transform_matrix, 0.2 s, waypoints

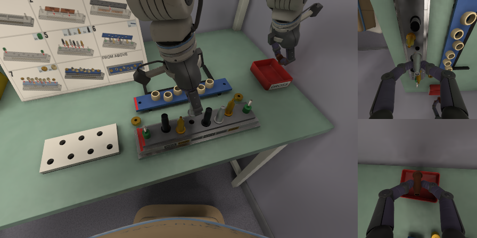R 575 -325 949, 29 -44 -85, -93 -33 -15, 12, tips 0 -14 145, 0 14 146. L 357 -34 977, 7 -23 -97, 96 28 0, 12, tips 0 14 145, 0 -15 146. Base. Head 0 55. Camera 102 -1 1280, 57 0 -82, 0 -100 0
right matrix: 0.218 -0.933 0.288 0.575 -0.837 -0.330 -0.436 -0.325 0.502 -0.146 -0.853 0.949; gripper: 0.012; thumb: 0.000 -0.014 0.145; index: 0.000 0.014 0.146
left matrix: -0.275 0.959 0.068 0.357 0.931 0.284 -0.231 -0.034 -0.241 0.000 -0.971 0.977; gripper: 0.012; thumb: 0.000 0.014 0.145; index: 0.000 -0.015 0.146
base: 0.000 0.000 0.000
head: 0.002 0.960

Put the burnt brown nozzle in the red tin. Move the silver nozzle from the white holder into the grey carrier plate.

right matrix: 0.206 -0.934 0.291 0.574 -0.839 -0.322 -0.438 -0.325 0.503 -0.154 -0.851 0.943; gripper: 0.000; thumb: 0.000 0.000 0.139; index: 0.000 -0.007 0.136
left matrix: -0.276 0.959 0.068 0.357 0.931 0.284 -0.231 -0.033 -0.241 0.000 -0.971 0.971; gripper: 0.000; thumb: 0.000 -0.001 0.139; index: 0.000 0.008 0.135
